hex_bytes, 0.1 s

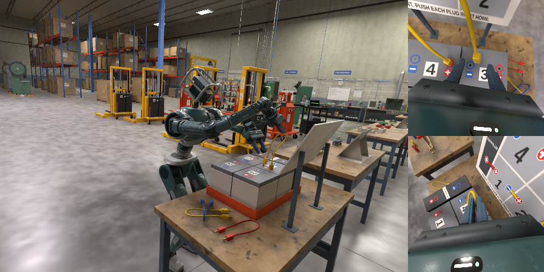R 452 213 1228, 66 69 30, 41 0 -91, 6. L 351 336 1235, 42 76 -49, -78 2 -62, 50. Base. Camera 665, 2 22 98, 100 -7 0

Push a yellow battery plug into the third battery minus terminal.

7FA808815800800800FFF7F67F985B8008008008BD800800800
